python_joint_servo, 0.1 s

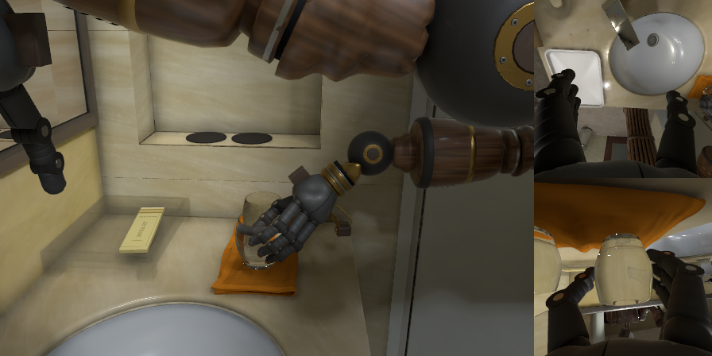R joints -10 4 98 18 -38 -109, 558 -222 72, 77 16 -62, -21 98 0, 77, tips 0 -48 145, 23 40 147, 0 47 147, -23 42 147. L joints 54 0 62 0 -115 90, 700 237 313, 0 0 -100, 0 -100 0, 126, tips 0 76 145, 23 -74 147, 0 -74 147, -23 -74 147. Torso joints 905. Camera 484 522 445, 8 -94 -33, -100 -9 0
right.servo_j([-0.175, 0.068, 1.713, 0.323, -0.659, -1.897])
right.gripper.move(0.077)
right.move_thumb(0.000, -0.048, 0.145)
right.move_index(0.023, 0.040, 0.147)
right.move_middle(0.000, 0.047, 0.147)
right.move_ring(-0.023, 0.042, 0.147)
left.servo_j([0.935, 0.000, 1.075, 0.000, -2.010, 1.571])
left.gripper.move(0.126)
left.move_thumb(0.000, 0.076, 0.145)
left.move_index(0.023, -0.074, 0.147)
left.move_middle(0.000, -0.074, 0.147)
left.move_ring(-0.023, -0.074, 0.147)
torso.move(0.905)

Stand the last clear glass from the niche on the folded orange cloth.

right.servo_j([-0.174, 0.067, 1.705, 0.324, -0.654, -1.899])
right.gripper.move(0.063)
right.move_thumb(0.000, -0.026, 0.143)
right.move_index(0.023, 0.028, 0.146)
right.move_middle(0.000, 0.036, 0.147)
right.move_ring(-0.023, 0.030, 0.146)
left.servo_j([0.934, 0.000, 1.078, 0.000, -2.011, 1.571])
